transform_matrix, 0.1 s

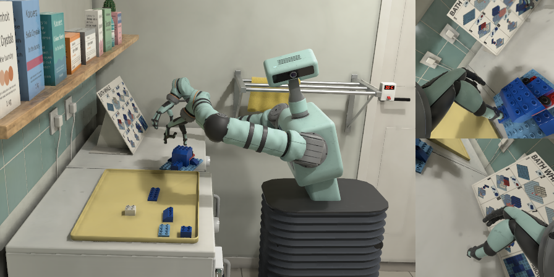R 640 -415 926, -1 0 -100, 86 51 -1, 64, tips 13 1 104, 18 78 105, 3 78 105. L 573 -76 957, 0 0 -100, -98 20 0, 45, tips 14 1 105, 13 -77 105, 5 -36 62. Base. Camera 497 1695 1527, -3 -95 -30, -100 2 4
right matrix: -0.510 0.860 -0.006 0.640 0.860 0.510 0.001 -0.415 0.004 -0.005 -1.000 0.926; gripper: 0.064; thumb: 0.013 0.001 0.104; index: 0.018 0.078 0.105; middle: 0.003 0.078 0.105
left matrix: -0.205 -0.979 0.001 0.573 -0.979 0.205 0.000 -0.076 0.000 -0.001 -1.000 0.957; gripper: 0.045; thumb: 0.014 0.001 0.105; index: 0.013 -0.077 0.105; middle: 0.005 -0.036 0.062
base: 0.000 0.000 0.000

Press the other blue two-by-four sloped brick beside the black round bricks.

right matrix: -0.510 0.860 -0.007 0.639 0.860 0.510 0.000 -0.415 0.004 -0.006 -1.000 0.926; thumb: 0.012 0.000 0.104; index: 0.018 0.077 0.106; middle: 0.003 0.077 0.105
left matrix: 0.038 -0.999 0.000 0.571 -0.999 -0.038 0.001 -0.024 -0.001 0.000 -1.000 0.967; gripper: 0.047; thumb: 0.013 0.002 0.104; index: 0.013 -0.080 0.105; middle: 0.004 -0.036 0.062
